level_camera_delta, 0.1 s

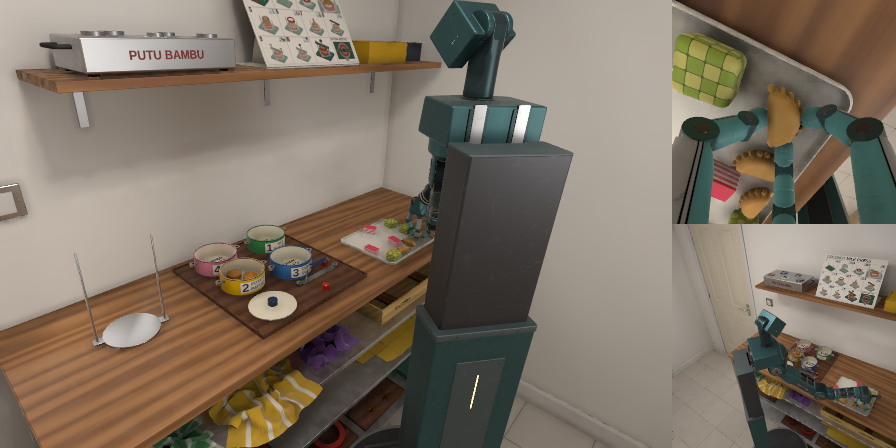R 356 732 1505, 0 100 0, 68 0 -73, 29, tips 0 -24 153, 21 12 153, -17 10 152. Base. Camera 760, 2 42 91, 100 -4 0

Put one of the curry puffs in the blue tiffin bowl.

R498459500500499500485t500504499i495497498m503499499 B500500500
